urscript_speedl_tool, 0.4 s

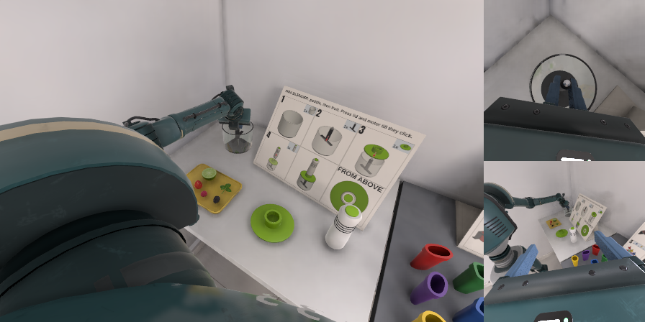R 436 154 -77, -50 30 81, 84 -6 54, 110. L -18 481 730, 7 78 62, 99 0 -11, 17. Base. Head 48 43. Camera 582, 0 68 74, 100 0 0

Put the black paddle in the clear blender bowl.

speedl(in_tool([0.000, 0.000, 0.000, 0.00, 0.00, 0.00]), a=5) # right
rq_move(0) # right
speedl(in_tool([-0.028, 0.004, 0.034, 0.00, 0.00, 0.00]), a=5) # left
rq_move(255) # left
set_base([0.000, 0.000, 0.000])
set_head([0.00, 0.00])
